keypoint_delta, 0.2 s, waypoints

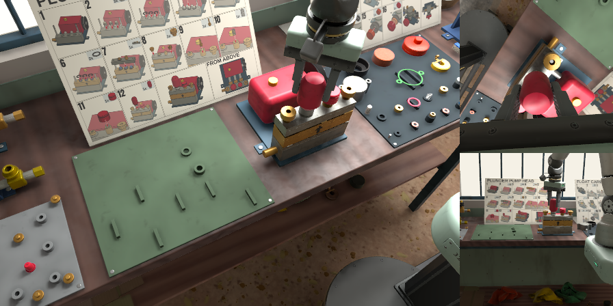R 150 458 480, 0 100 1, -93 0 36, 43. Camera 621, 1 80 60, 100 -1 0

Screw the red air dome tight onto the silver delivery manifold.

R498500501483499477523500519
